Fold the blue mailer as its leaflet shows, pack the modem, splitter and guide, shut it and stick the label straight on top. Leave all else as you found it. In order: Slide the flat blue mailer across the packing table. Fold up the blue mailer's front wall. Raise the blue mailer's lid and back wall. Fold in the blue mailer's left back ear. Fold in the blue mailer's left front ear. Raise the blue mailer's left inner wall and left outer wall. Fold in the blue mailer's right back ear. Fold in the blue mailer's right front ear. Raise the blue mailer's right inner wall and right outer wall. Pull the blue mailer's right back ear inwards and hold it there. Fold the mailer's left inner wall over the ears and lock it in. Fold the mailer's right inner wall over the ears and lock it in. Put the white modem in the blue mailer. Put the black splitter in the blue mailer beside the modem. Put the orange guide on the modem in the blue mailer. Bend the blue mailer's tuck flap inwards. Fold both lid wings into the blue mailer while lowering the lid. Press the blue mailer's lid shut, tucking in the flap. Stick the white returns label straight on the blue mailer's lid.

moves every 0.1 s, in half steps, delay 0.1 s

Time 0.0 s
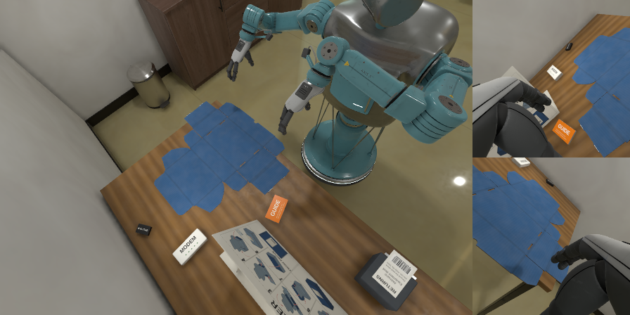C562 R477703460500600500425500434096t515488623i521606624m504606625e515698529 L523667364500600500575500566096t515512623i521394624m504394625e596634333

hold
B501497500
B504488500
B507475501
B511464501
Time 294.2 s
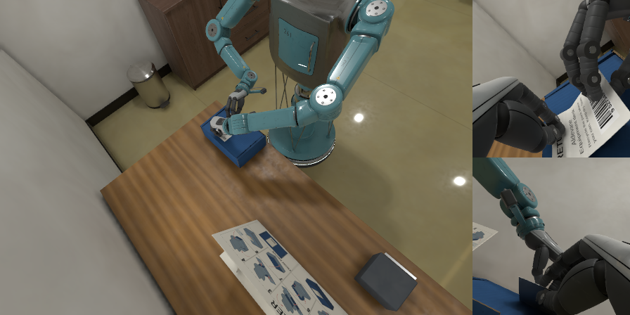C562 R466715405480547414460416463008t515535624i521558625m504558624e449688513 L451720391484598510583518448000t513452622i521451625m503454623e546660371

Rt500490500 Lt505479489i498518491m502505497
Rt500494501i500502501 Lt506470481i496524486m501509494
Rt501497501
Rm500501500 L504516501t506470482
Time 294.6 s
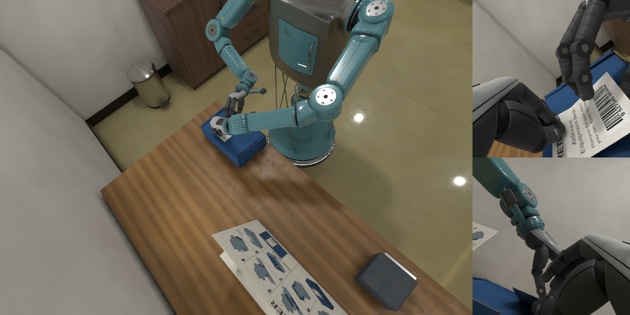C562 R465715405480547414460416463027t514523624i521565625m504565625e449688513 L451720390484598509583518448000t514452622i522450625m505453623e546660371

Rt501501500 L507498504
R498502499t501502500 L513480509
R498500499500502500500t501503500 L519474517
R498498499t501503500 L528482526
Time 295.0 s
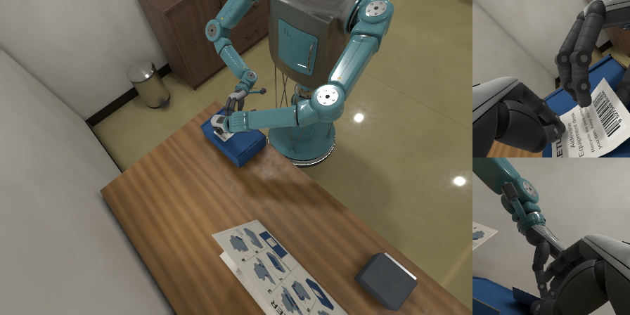C562 R465715404480547414460416463027t515524624i521565626m504565625e449688513 L453717392485598509583518448000t515452622i522450625m506452623e548659369

R499500498t501503500 L525500524
R497502497t500503500 L516512514
L508522508m499510495
R498500499t500502500 L503526503t504477486i498520490m499507496
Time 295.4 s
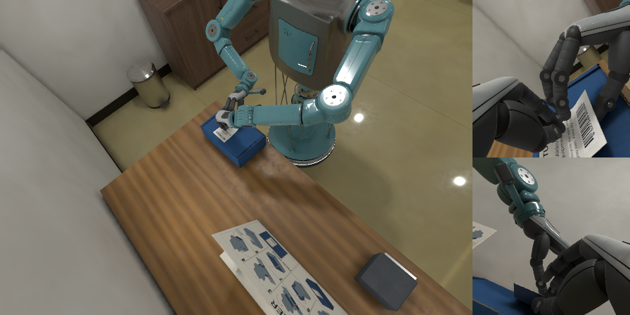C562 R465715404479547414459416464023t516527624i521565626m504565625e450688512 L457718396485598509583517448000t515452622i522450625m506452623e552657366

L502528501t502484490i498515493m498504498
Rt500501500 L502528501t503482490i499516492m498505497e497508505
R508500508 L504528499t506470482i500525486m501509495
R517500518
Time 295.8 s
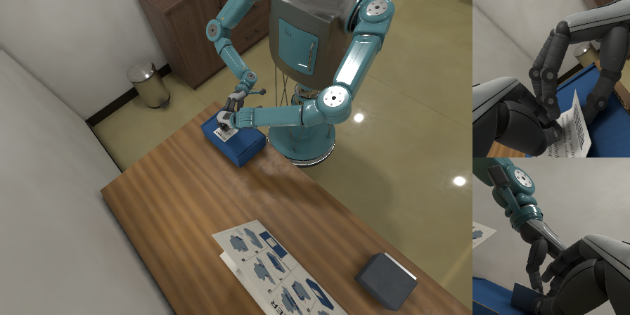C562 R465715404479547414460416464024t515526625i521565626m504565625e450688512 L458720397484598510583519448000t512454621i517449625m503453623e552659367

R523498525t501504499
R529496531e500502516 Lt506470482i499525486
R534494540t503505498e500500521 Li498526486
R535492544t505506498 Lt506470482i497525486
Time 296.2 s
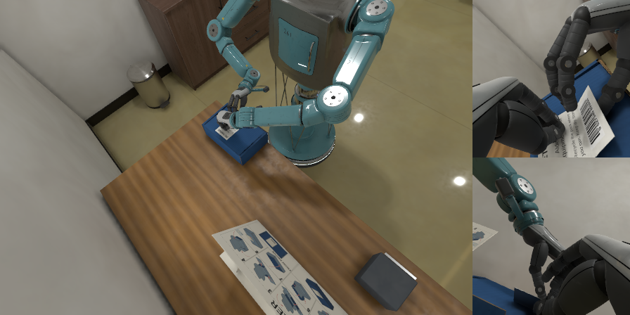C562 R469715409479547414460416464025t512525625i521565626m504565625e450689514 L457720397484598510583519448000t514453621i521450625m506453623e552658367

R526494532
Rt507507498 L504528491
Rt508507498 Lt505473484i497521488m499508496
Lt503480489i498516492m498505498
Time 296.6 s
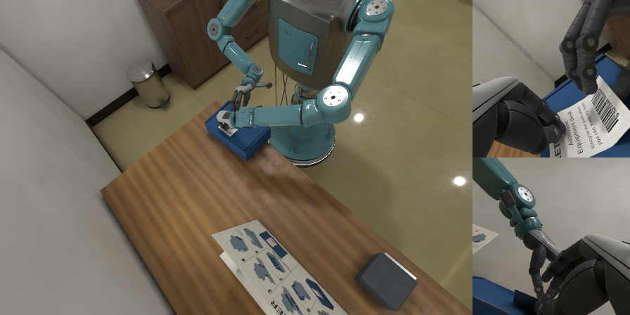C562 R472715413478547414460416464024t511527624i521565626m504565625e451689518 L457720397484598510583519448000t514452621i522451625m505453623e552658367

R505496505503498497500t505506500i500496500m500498501 Lt502488493i499511495m499502499
R495502497514500490500t498501501m500496501 Lt502496497i501506498m500499501
R491504490524502483500t497500501m500496500 Lt501504500i501501500m500497502
R492502492528502482500t498505499i500494498m500497499 Lt499506501i499498501m500496503
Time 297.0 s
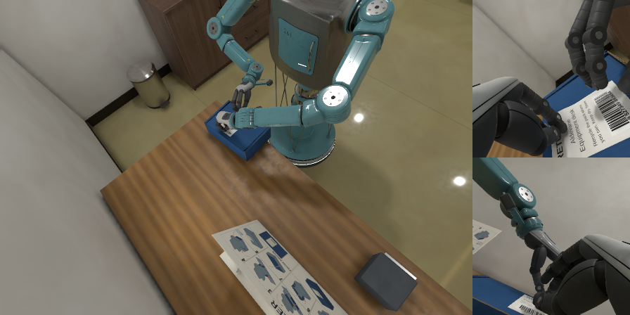C562 R473715414481553417456420459015t517532624i521562626m504563626e450689519 L457720397483598510583519448000t514453620i524452625m503453623e551658367

R493502491530500481500t499500501i500500499m500499500
R493502491532500481500i500501500e477472486
R494502493532500479500t500498501e476468480 Lm499496503
R494502493532500479500t500499500 Li500499501
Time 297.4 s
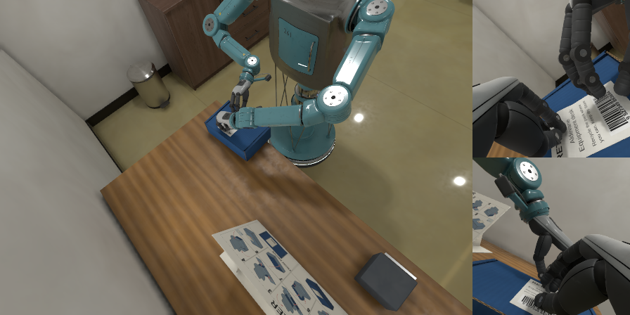C562 R472716413490572431446438443013t515533625i521561625m504561626e446684517 L457720397483598510583519448000t514456621i523450625m503453623e552658367

R494502493530502479500
R496502493530502481500
R496504493532500481500 Lt500503500
R496504493532500479500 Lt501489496i499507497m499500501
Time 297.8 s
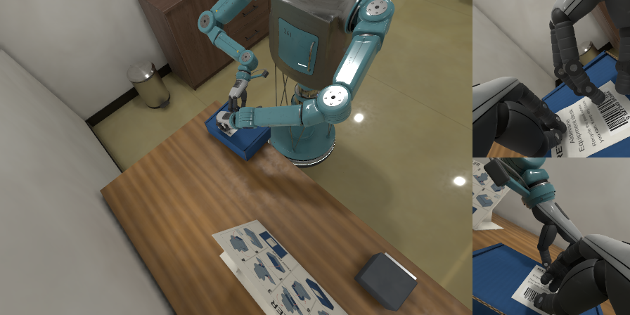C562 R472716412501586449438461432014t515532625i521561625m504561626e443678512 L457720397483598510583519448000t514456621i523451625m503453623e551658367

R494504493532500479500e485464469 Lt504476488i498517491m500505498
R496504493532500481500e487462466 Lt505469483i497521487m501507496
R496504493532502481500e491466467 Li498522487
R496506493532502479500e493470469 Lt507472484m503508496
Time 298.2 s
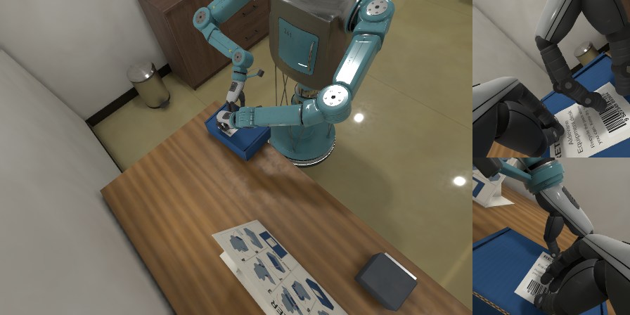C562 R472717412514594470434486426014t515532625i521561625m504561626e440671506 L457720397484598510583519448000t512452620i519451625m502452623e551658367

R496508495530500479500 Li499523487m503509495
R497508497528500482500 Lt507473484m502510495
R498510499525500485500
R502516499516500489500 Lt504475485i498521489m498509496
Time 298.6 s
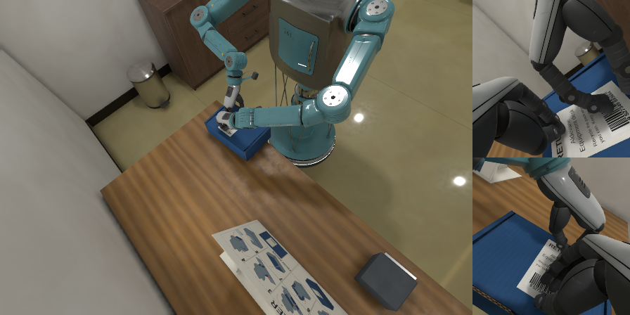C562 R472719412527596490433511427014t515532625i521561625m504561626e439666500 L457720396483598510583519448000t515452620i522451625m507451623e551658367

R503522503 Lt502481490i499516493m496506498
R504522505m500502501 Lt502489494i500510496m497504500
R504518505504500499500 Lt502497498i502504499m500501501
Rm500505503 Lt502505501i503499501m500497503
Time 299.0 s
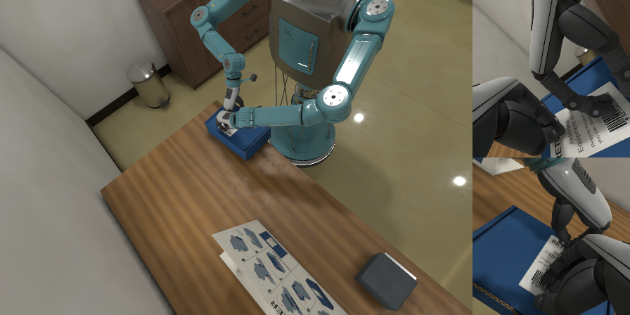C562 R472720412530595494433516427013t515532625i521561625m504558623e439665498 L457720397483598510583519448000t513451620i522453625m502452623e551658367

Rm499506504 Lt500507501i500496501
R504512505t500497500i500503500m499510504 L505524496i501496501m499496503
R505496509497502503500t500492500i500509500m499517504 L503502497499496496500t499514502i503488503m498488505
R506480513492502508500t500488500i500513500m500521503 L503478495499490496500t499530503i503473504m498471506
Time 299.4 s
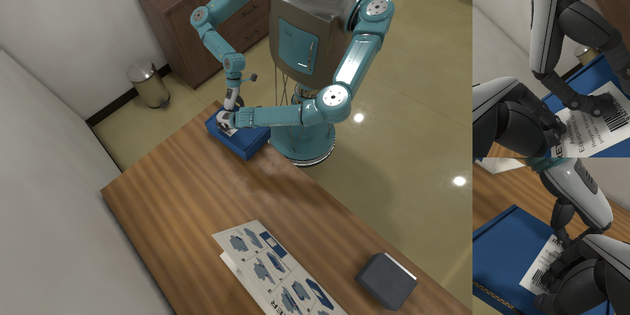C562 R472720413530595494433516427016t515531625i521563625m504560624e439665498 L457720397484598509583519448000t513455620i523452625m503452623e551658367

R509480516486502516500m500522502 L509456489499490498500t499538502i502463503m498462504
R514486519481500522500i500505500m500508500e498504515 L526448480500492500500t500528500i500471501m500476500
R518496522480500524500m500497499e502512514 L549454466i499481498m502486498
R516498520478500525500m500493499e506520513 L565460451502498499500t501504500i498490497m502495498
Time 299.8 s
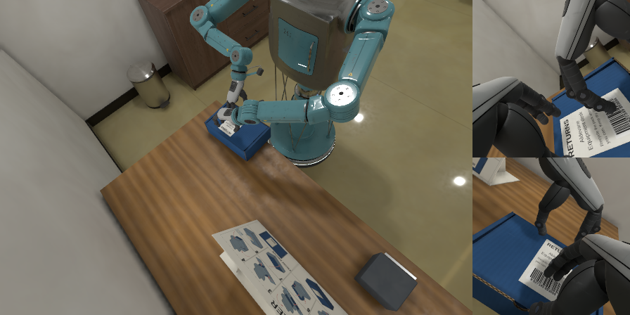C562 R474716416517597483432499427043t515520625i521574625m504581626e438666501 L461711394484598508587518453060t512492623i525419629m501416628e555651363

R515502519478500525500e509526510 L574464444t501500501i498494497
R513504517478500525500 L578466443t501499501m501500499
R510508514478502525500m500499500 L578464443i499499498
R507512511478502525500 L572468447t501500500e575482487
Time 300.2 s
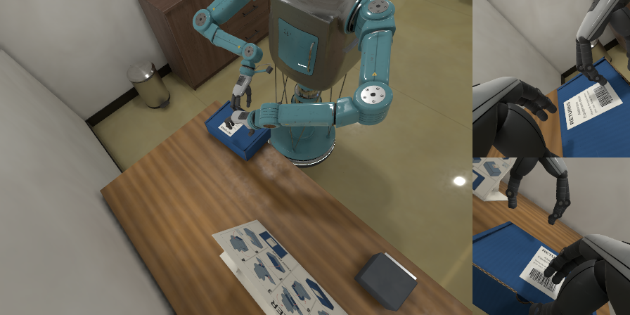C562 R476716419499595468434475429040t515519625i521574625m504575625e440671503 L477703382484598508587518454067t513494623i523412626m503413626e572647357

R507516509478502525500 L545480467i499501500
R505520505478502525500 L516494489t501499501i499501500m501501499
R503522503480502524500e516528498 Lt501499501
R500520500481500522500
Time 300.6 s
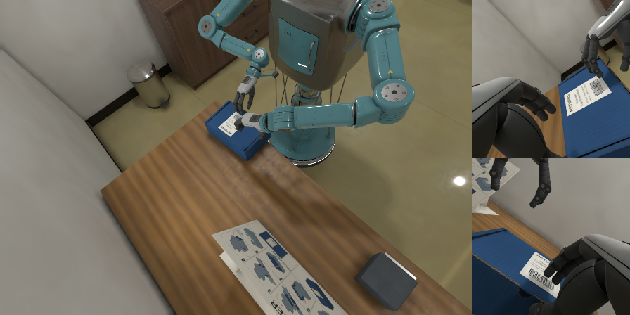C562 R477719420482586453440453436040t515519625i521574625m504575625e444678505 L485700376484598508587518454065t514493624i521413626m504414626e583645355

R489514489486500516500
R478510479492500508500 L500500500
R472506473
R467502470
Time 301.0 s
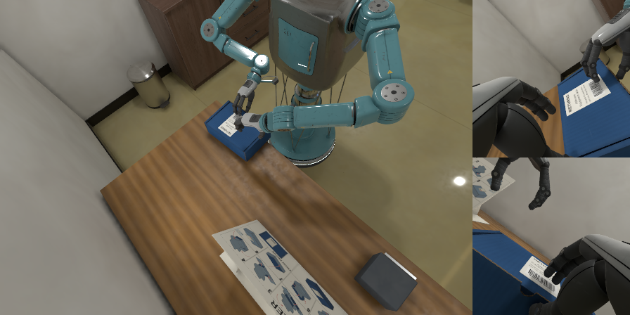C562 R474722417473580446445441441040t515519625i521574625m504575625e446681504 L485700376484598508587518454064t515493624i521414626m504414625e582645355

R467502470e491484490
R469500471e492484488
R482500480
hold
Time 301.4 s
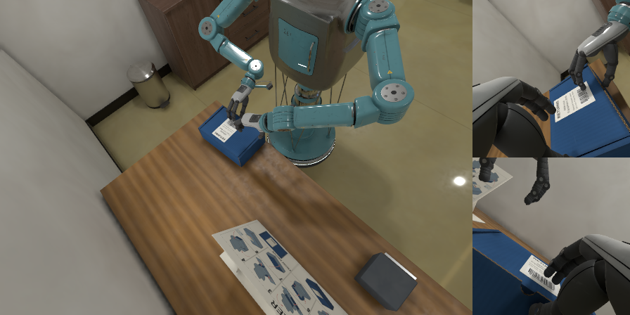C562 R467722411473580446445441441041t515519625i521574625m504575625e444678502 L485700376484598508587518454064t515493624i521414626m504414625e582645355

hold
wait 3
Rt500501499 L499502498
hold
hold
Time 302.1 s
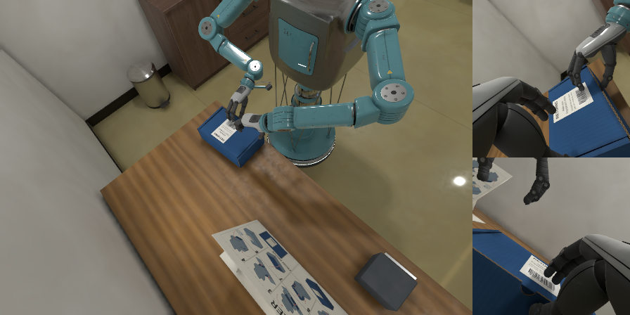C562 R467722411474580446445441441040t515519624i521574625m504575625e444678502 L485700376484598508587518454064t515493624i521414626m504414625e582645355

hold
R501476520t500494500i500506500m500506500 L520494497t500504500i500496500m500496500
R499450542t500486500i500512500m500511500 L542488493
R482432555500498500500t500484501i500515500m500514500e465456553 L550484492
R461430561502494499500e457434576 L548486493
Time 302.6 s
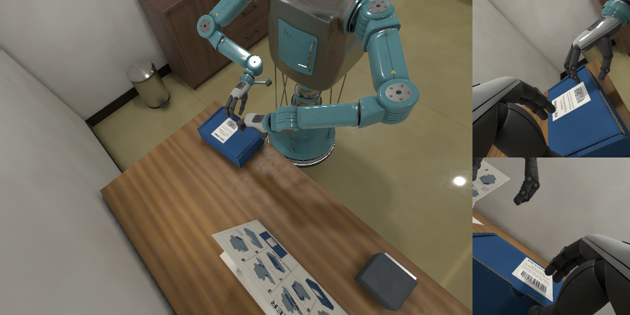C562 R467717415474580446445442441052t515514624i521580625m504580626e442676506 L489699375484598508587518454070t515495624i521411626m504411625e587645355

R440438562505482496500t500496500e457414607 L547486491
R432450560509472493500e468402633 L548486493
R427456558511468493500e487400642 L548486493
R429458553511468493500e508412628 L546486494
